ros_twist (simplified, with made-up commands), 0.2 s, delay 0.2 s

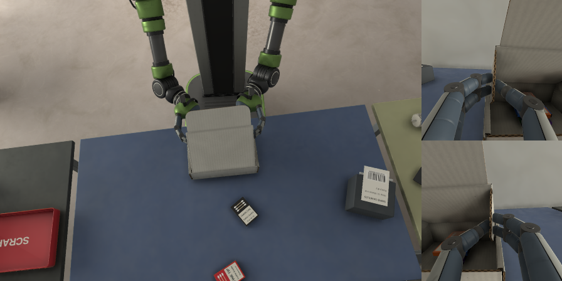R 492 -114 115, 99 9 5, 9 -100 4, 0, tips 0 -8 145, 12 8 146, -12 6 146. L 483 96 119, 100 2 5, 2 -100 -4, 0, tips 0 9 144, 12 -6 145, -12 -6 146. Base. Camera 868 18 1016, -37 -6 -92, 2 100 -8

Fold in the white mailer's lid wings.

right_twist: {linear: {x: 0.000, y: 0.000, z: 0.000}, angular: {x: 0.00, y: 0.00, z: 0.00}}
right_gripper: {position: 0.000}
right_thumb: {thumb_x: 0.000, thumb_y: 0.000, thumb_z: 0.000}
right_index: {index_x: 0.000, index_y: 0.000, index_z: 0.000}
right_middle: {middle_x: 0.000, middle_y: 0.000, middle_z: 0.000}
left_twist: {linear: {x: -0.015, y: 0.008, z: -0.004}, angular: {x: 0.00, y: 0.00, z: 0.00}}
left_gripper: {position: 0.004}
left_thumb: {thumb_x: 0.000, thumb_y: 0.015, thumb_z: 0.001}
left_index: {index_x: 0.000, index_y: -0.014, index_z: 0.001}
left_middle: {middle_x: 0.000, middle_y: -0.014, middle_z: 0.000}
cmd_vel: {linear: {x: 0.000, y: 0.000}, angular: {z: 0.00}}
